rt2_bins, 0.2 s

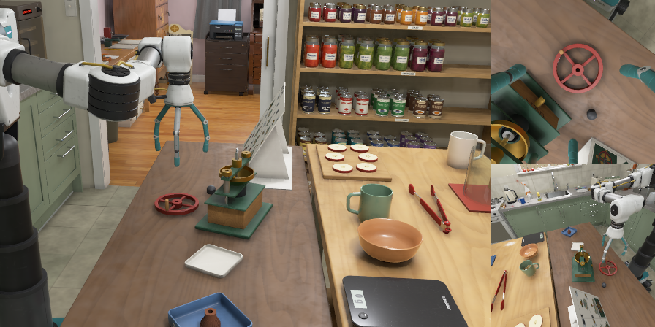R 499 14 176, 0 0 -100, 7 100 0, 145, tips 0 -79 199, 68 40 200, -69 40 200. Base. Camera 564 -1395 700, 8 93 -37, 100 -8 3

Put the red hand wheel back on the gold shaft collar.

0 122 130 104 128 128 161 42 128 128 128 128 128 128 128 128 128 128 128 128
